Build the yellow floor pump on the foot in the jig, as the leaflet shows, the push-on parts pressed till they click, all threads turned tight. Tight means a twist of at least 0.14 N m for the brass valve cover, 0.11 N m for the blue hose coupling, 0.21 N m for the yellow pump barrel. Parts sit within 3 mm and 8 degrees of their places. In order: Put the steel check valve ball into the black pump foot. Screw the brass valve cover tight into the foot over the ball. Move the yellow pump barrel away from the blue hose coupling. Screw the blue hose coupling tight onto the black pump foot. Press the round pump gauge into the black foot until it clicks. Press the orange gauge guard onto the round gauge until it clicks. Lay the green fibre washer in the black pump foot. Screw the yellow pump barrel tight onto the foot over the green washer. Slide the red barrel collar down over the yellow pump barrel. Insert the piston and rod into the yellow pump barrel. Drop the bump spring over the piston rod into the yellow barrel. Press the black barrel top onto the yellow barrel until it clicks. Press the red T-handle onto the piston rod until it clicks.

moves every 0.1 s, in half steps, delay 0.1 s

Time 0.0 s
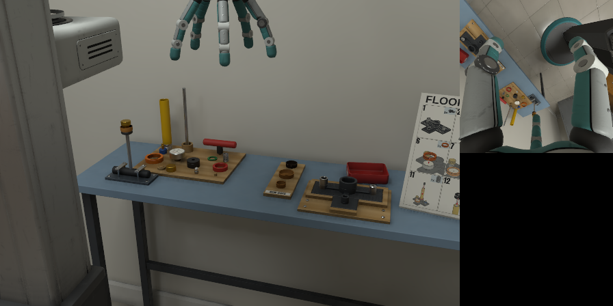C522 R494540469500600500404500527158t500410647i585472647m553573647r447573647l415472647e425408440

hold
B502495500
B507483500
R504500500 B512470500
B515464500
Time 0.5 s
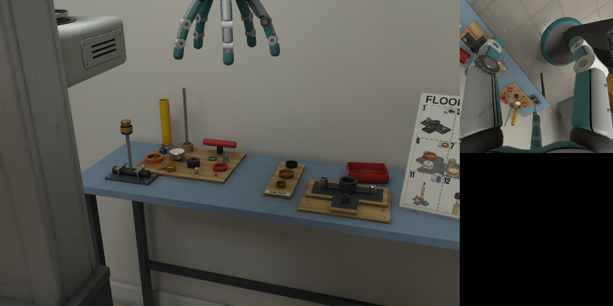C522 R497540470501600500404501527158t500410647i585472647m553573647r447573647l415472647e428408440

B513468499
B508481499
hold
hold
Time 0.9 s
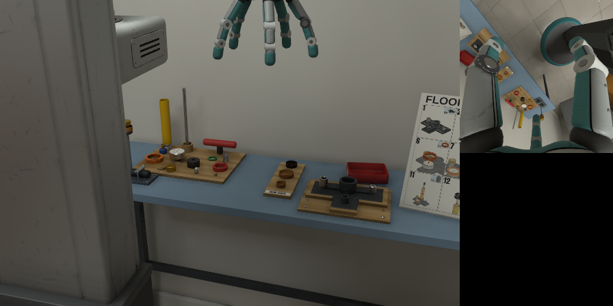C522 R513541471499600500404499527158t500410647i585472647m553573647r447573647l415472647e442408442

hold
hold
hold
hold
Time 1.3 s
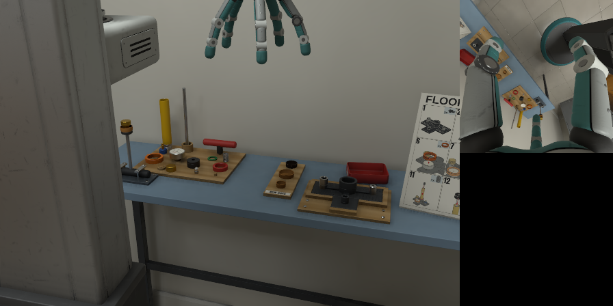C522 R510540471500600500404500527158t500410647i585472647m553573647r447573647l415472647e442408442

hold
hold
hold
R500504500
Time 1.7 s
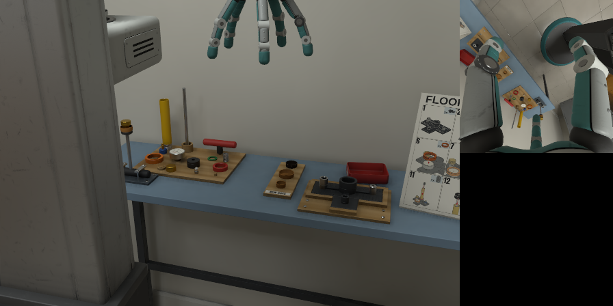C522 R510540471500600500404500527158t500410647i585472647m553573647r447573647l415472647e442408442

R500516500e500516500
R501532498e498534499
R499544497e500544500
R500550500e505544503
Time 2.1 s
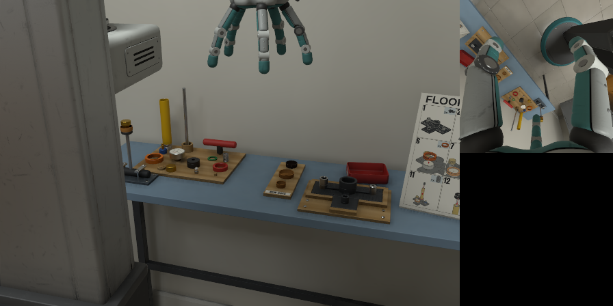C522 R510545471500600500404500527158t500410647i585472647m553573647r447573647l415472647e442412442

R500548500e505544503
R500544500e502542501
R500542500e500542500
R500540500e498542499
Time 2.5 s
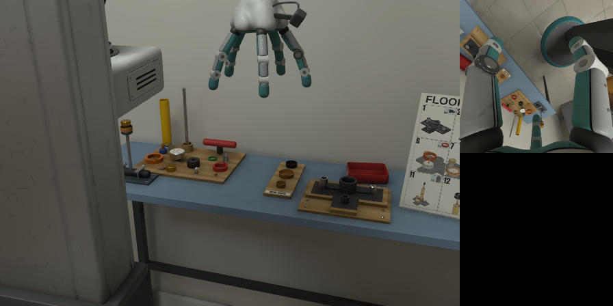C522 R510556471500600500404500527158t500410647i585472647m553573647r447573647l415472647e443421442

R501540498e498542499
R501536498e496542498
R500528500e489540494
R500512500e491524495
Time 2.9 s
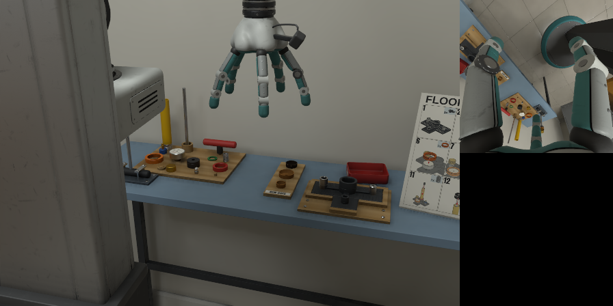C522 R510564471500600500404500527158t500410647i585472647m553573647r447573647l415472647e443430442

hold
hold
hold
hold
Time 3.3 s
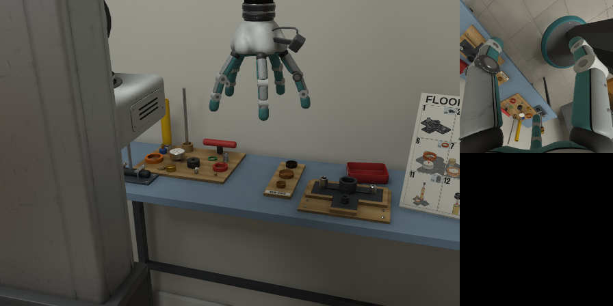C522 R510565471500600500404500527158t500410647i585472647m553573647r447573647l415472647e442433442

hold
Ri504499498l496499498
Ri512496494l488496494
Ri513496493l487496493
Ri517495490l483495490
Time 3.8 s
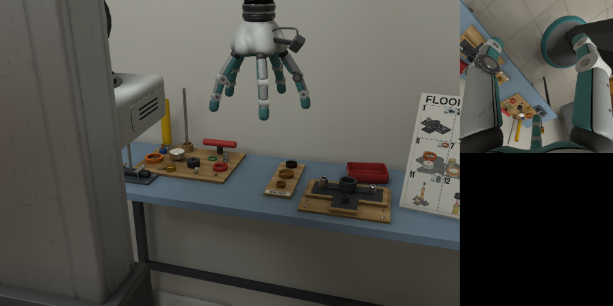C522 R510565471500600500404500527158t500410647i593470643m553573647r447573647l407470643e442433442

Ri513496491l487496491
Ri512496491l488496491
Ri508497493l492497493
hold
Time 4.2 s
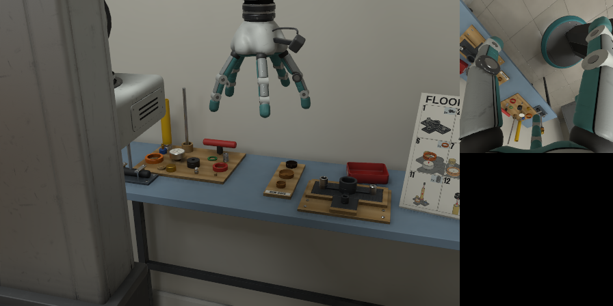C522 R510565471500600500404500527158t500410647i609465632m553573647r447573647l391465632e442433442

Rt500501500m499499500r501499500
R497492505t500505500m497496500r503496500
R494482515t500508500m495494500r505494500
R488480541500506500500t500510500m495492500r505492500
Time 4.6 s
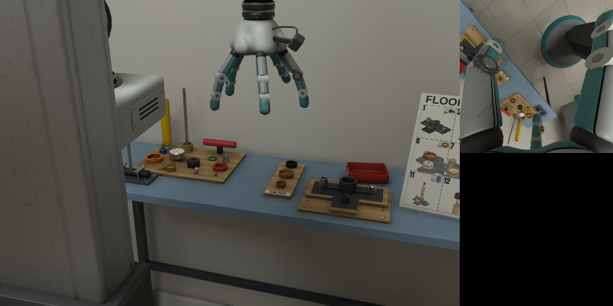C522 R510564472500600500404500527157t500414647i612463629m551570647r450570647l388463629e441433442

R478484569500514500500t500510500m494492500r506492500
R470496597500522500500t500508500m494492500r506492500
R465506615500530500500t500506500m494492500r506492500
R462514622502536501500t500505500m494491500r506491500
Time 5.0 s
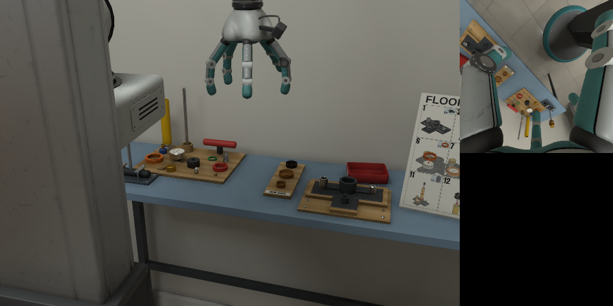C522 R505562489501600499408501539132t500426647i612463629m543560647r457560647l388463629e441433443

R461518624502540501500t500506500m494491500r506491500
R462518622502544501500t500507500m494491500r506491500
R462518622502546501500t500507500m493491500r506491500
R462518622502546501500t500508500m494492500r506492500
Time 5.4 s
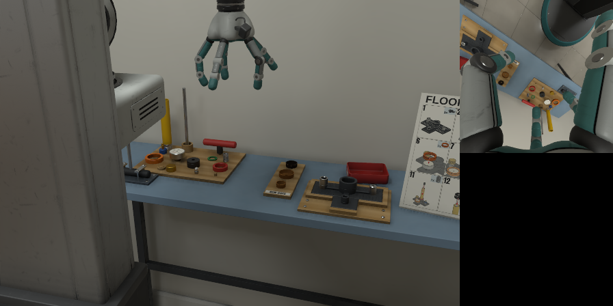C522 R497565515500600499424501565109t500434647i612463629m536549647r464549647l388463629e448435454

R462518622502546501500t500508500m497496500r503496500
R462518622504546500500t500508500m498497500r503497500
R462518622504542500500t500508500
R462520620502538501500t500501499m497497499r503497499
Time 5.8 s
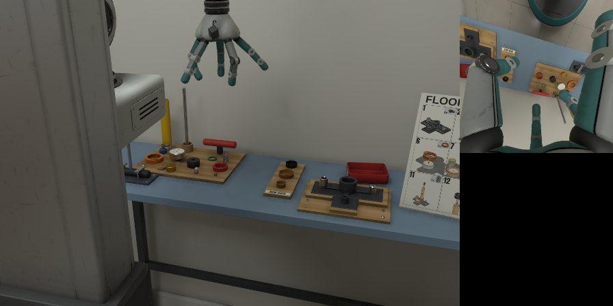C522 R489569542500600499450501587093t500444647i612463629m531543647r469543647l388463629e452441470

R463524618502534501500t500501500m499499500r500499500
R467530602502526501500t500501500
R475534584502516501500t500505500i499500501m499498500r501498500l501500501
R485532551502508501500t500502500i501500500m501500500r500501500l499500500
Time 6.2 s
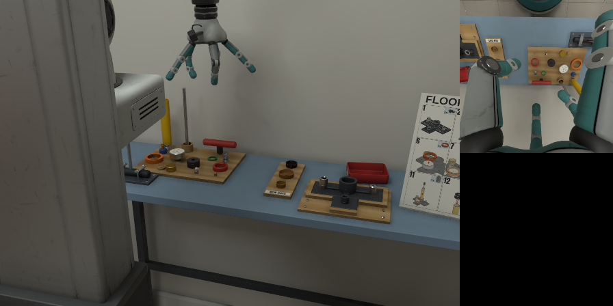C522 R481575566500600499470501595089t500446647i612463629m530542647r469542647l388463629e453450488

R494526524t500501500r500501500
R499514506m501501500
hold
hold
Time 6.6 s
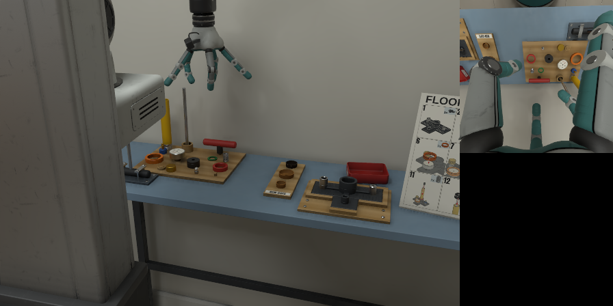C522 R480580572500600499472501596087t500448647i612464630m531541647r470542647l388464630e454456495

hold
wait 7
R502496496
hold
hold
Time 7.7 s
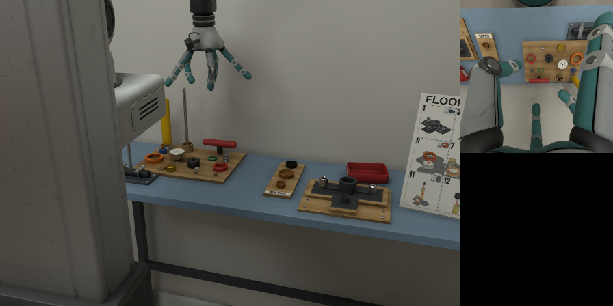C522 R480580572500600500472500596087t500448647i611464631m531541647r470542647l389464631e454455495

hold
R498506495500498500500t500503500m498498500r502497500
R497516494500494500500t500507500m496495500r504494500
R492540494500480500500t500510497m494492497r506492497
R488566492500464500500t500511493m493491493r506491493
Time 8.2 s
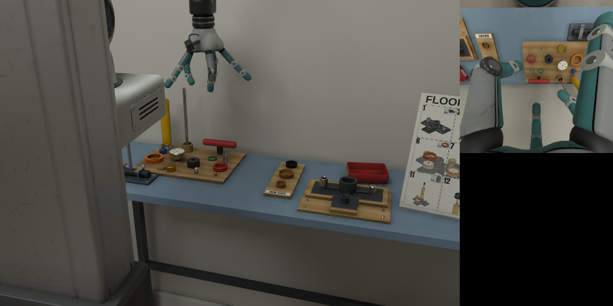C522 R480581571500600500470500596082t500451647i611464631m529540647r471540647l389464631e454456495

R485592490502440501500t500511489m493491490r506491489
R482606491502418501500t500510489m494492489r506491489
R483610489500406500500t500510493m494492493r506492493
R483610489501404498500t500508497m494492496r506492497
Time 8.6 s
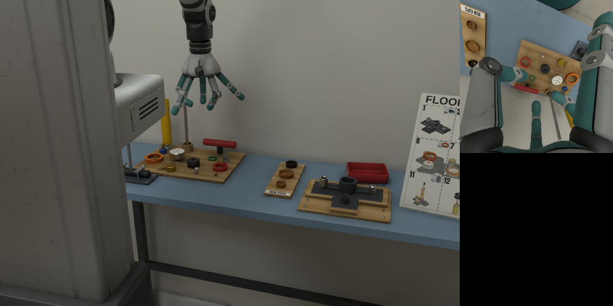C522 R476600570499600500434500575052t500466636i611464631m520528636r480528636l389464631e455464503

R483610489503406499500m494492499r506492499
R483608489502412501500m497495499r504495499
R487596491502430501500t500502500m497496500r503496500
R490580493502454501500t500503500r501498500
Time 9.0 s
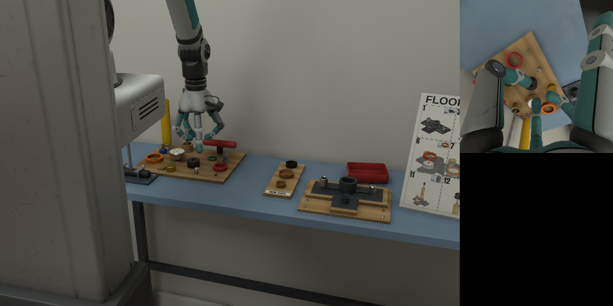C522 R473624568500600499401500515033t500474633i611464631m514519633r486519633l389464631e457477513

R494554495502476501500t500504500r501499500
R496532495t500503499m499499499r501499499
R499512497501500498500t500504498i499500500m498498498r502497498l501500500
Rt500501500i502499498m500500499r500500499l498499498
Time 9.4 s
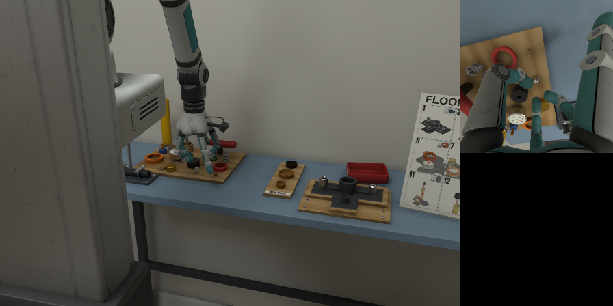C522 R471638567499600500400499492027t500478633i611464631m512517633r488517633l389464631e457487517

Ri503499497m500500501r500501501l497499497
Rm501501501r499501501
Ri502499498l498499498
hold
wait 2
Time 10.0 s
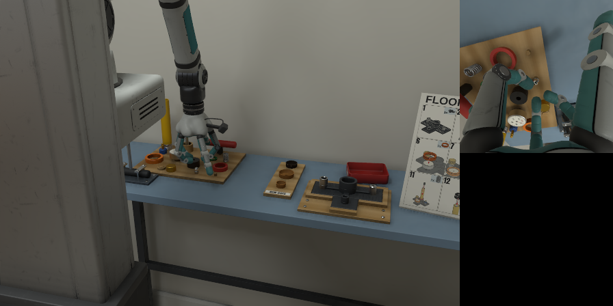C522 R471638567500600500400500493026t500479632i613463629m512517633r488516633l387463629e457487517

hold
R500506500
R499516502
R500530500
R500538500
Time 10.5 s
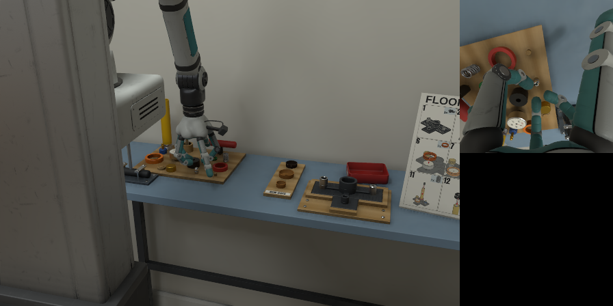C522 R471641568500600500400500493026t500479632i613463629m512517633r488516633l387463629e457489518

R501532498
R501520498
R501508498
hold
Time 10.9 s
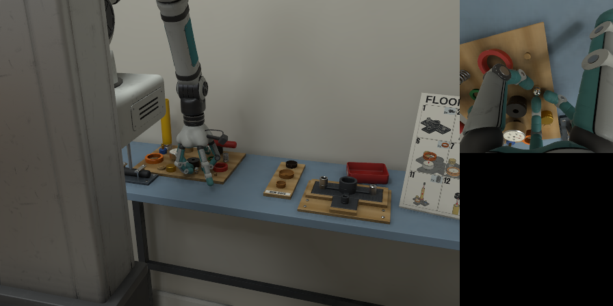C522 R471647568500600500400500493026t500479632i613463629m512517633r488516633l387463629e458494520

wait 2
Rt500502500m499498500r501499500
Rt500505500m497496500r503496500
Rt500506500m497496500
Rm497496500r503496500
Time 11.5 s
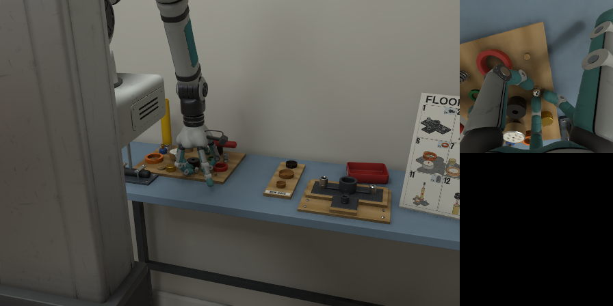C522 R471647568500600500400500493022t500481632i613463629m511515633r489515633l387463629e458495520

Rt500505500m497496500r503496500
Rt500502500m498498500r502498500
Rt500502498i499501501m499498498r501498498l501501501
Rt500503497i496502504m498497497r502497497l504502504
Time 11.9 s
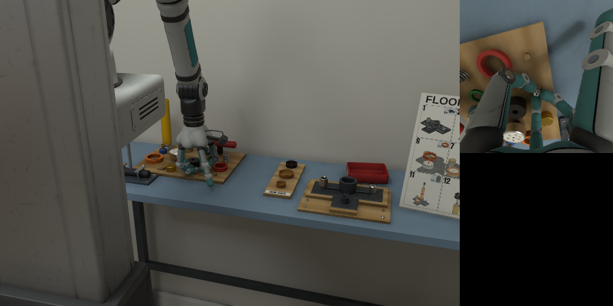C522 R471647568500600500400500493011t500487633i613463629m508511633r492511633l387463629e458495520

Ri493502506l507502506
R501488498i494502505
R504472497i494502505l506502505
R515450492500506500500i494502505l506502505
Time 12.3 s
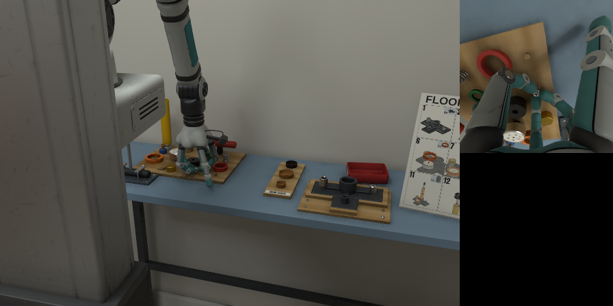C522 R471646568500600500400500493010t500487631i607465634m508510632r492510632l393465634e457494520

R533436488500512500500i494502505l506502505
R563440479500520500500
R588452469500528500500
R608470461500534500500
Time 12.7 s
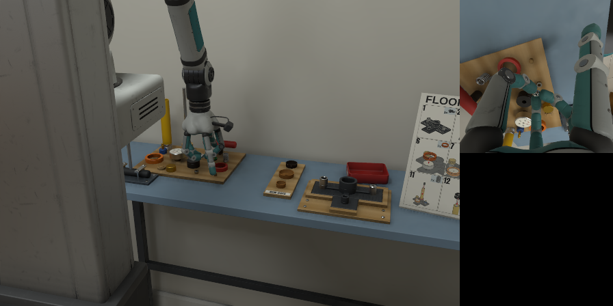C522 R478635565500600500400500502010t500487631i601467640m508510632r492510632l399467639e461485515

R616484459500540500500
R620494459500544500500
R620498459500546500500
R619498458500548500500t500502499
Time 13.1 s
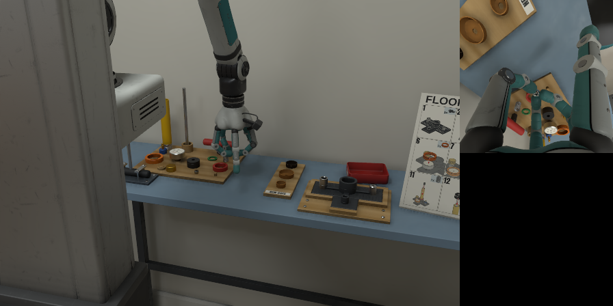C522 R502631557500600500405500530009t500488631i600468640m507510631r493510631l400467640e474483508

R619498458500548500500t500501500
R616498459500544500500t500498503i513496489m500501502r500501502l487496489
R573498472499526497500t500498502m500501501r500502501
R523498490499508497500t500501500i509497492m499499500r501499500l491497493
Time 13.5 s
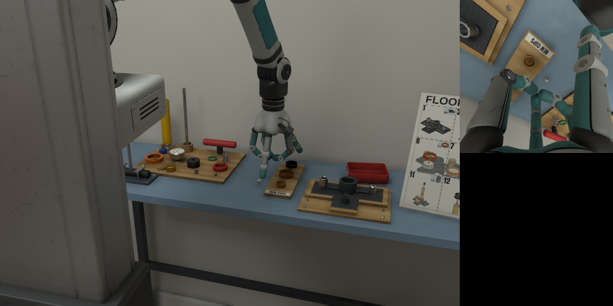C522 R527631548499600500421499561006t500490631i602467638m507509631r493509631l397467638e488487501

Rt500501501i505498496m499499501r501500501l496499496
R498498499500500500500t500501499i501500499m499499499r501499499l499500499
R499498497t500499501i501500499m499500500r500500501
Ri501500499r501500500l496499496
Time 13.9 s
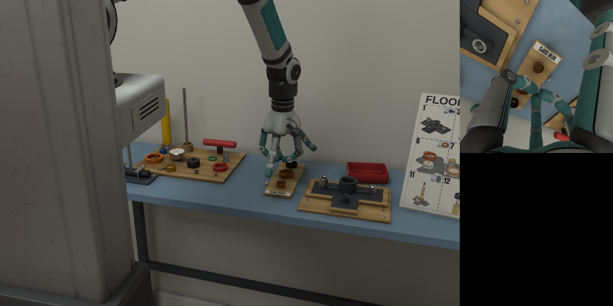C522 R531631547500600500423500564006t500490632i612463630m507509633r493509632l390464632e489487500

Rt500500501i503499497l496499496
hold
Ri503499497
Rt500499500
R496492500t500496500m502503500r498503500
R493484501500498500500t500492500m504506500r496506500
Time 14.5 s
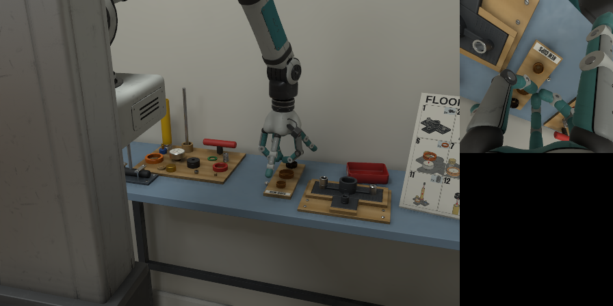C522 R531631546500600500423500564007t500489633i611464631m507509633r493509633l389464631e489487500

R478490509500492500500t500490500m506508500r495508500
R458506516500484500500t500489500m506509500r494509500
R440522525500478500500t500489500m507510500r493510500
R432536528501474498500t500489501m507510501r493510501
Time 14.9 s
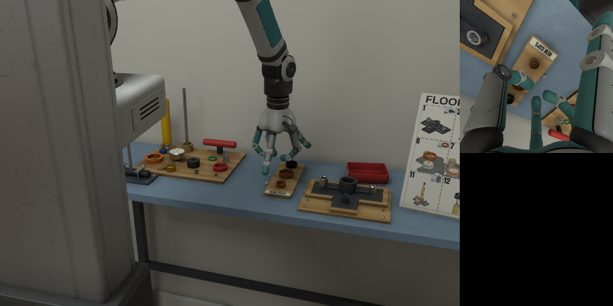C522 R526630549500600500419500559026t500478633i611464631m512516632r488516632l389464631e487486501

R445538523501478498500t500489505m507510505r493510505
R469532511500488500500t500492506m506508507r494508507
R489520503
R498508499502498501500
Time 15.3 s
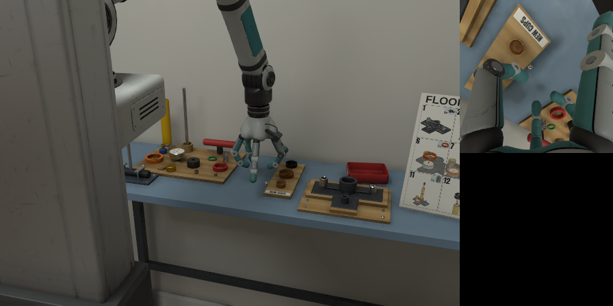C522 R515637554500600500412501547054t500465637i612464630m521528637r480528637l389464631e482490507

R501500498
hold
hold
Rt500499500
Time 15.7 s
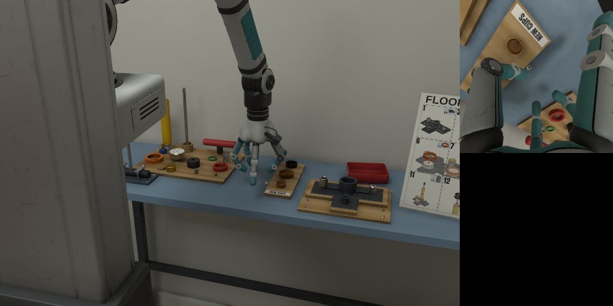C522 R515639554500600500411500546059t500463639i612464630m522530639r478530639l389464631e483491507

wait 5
R498498499
hold
hold
hold
R499506497
R499516497
R501526498
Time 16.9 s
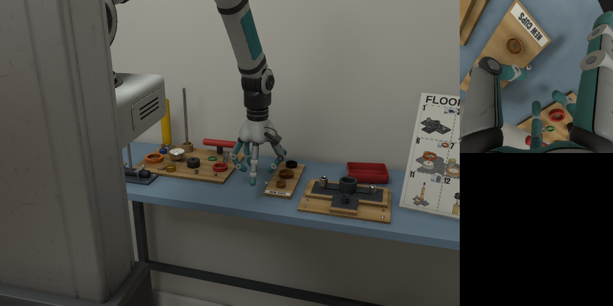C522 R515639554500600500411500546059t500462639i612464630m522530639r478530639l389464631e483491507

R501530498
R501526498
R499518497
R496508500
